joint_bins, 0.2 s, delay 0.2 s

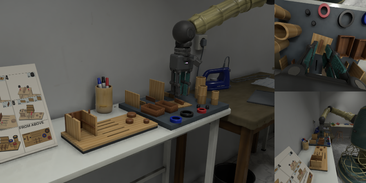R joints 117 41 58 122 -79 -68 -90, 610 -123 77, 1 0 -100, 28 96 0, 26. Torso joints 411. Camera 20 766 377, 65 -70 -28, -73 -68 2

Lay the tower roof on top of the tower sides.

126 126 125 129 123 131 131 59 128
